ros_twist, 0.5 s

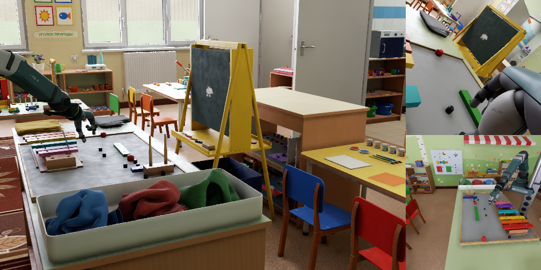R 155 727 98, 1 29 -96, 19 94 28, 28, tips 15 17 124, 15 77 125, 6 44 74. Base. Camera 1041 -797 534, -26 93 -25, 96 26 0

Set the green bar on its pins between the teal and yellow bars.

twist: {linear: {x: 0.058, y: 0.061, z: -0.007}, angular: {x: 0.12, y: 0.49, z: -0.46}}
gripper: {position: 0.028}
thumb: {thumb_x: 0.000, thumb_y: 0.000, thumb_z: 0.000}
index: {index_x: 0.000, index_y: 0.000, index_z: 0.000}
middle: {middle_x: 0.000, middle_y: 0.000, middle_z: 0.000}
cmd_vel: {linear: {x: 0.000, y: 0.000}, angular: {z: 0.000}}
